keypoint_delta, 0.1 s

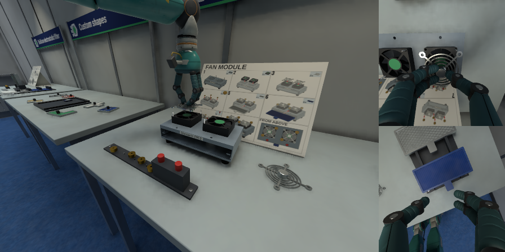R 423 57 -49, 20 96 17, 60 1 -80, 47, tips 0 -33 145, 12 31 146, -12 31 146. L -7 103 430, 0 100 1, -82 0 58, 11, tips 0 15 145, 12 -14 146, -12 -12 146. Base. Head 32 25. Camera 251, 0 42 91, 100 0 0

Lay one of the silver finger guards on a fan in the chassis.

R500500500497500503503500496t500500500i500501500m500501500 L500507501509500494491500506t500488496i500510496m500508497 B500500500 E500500
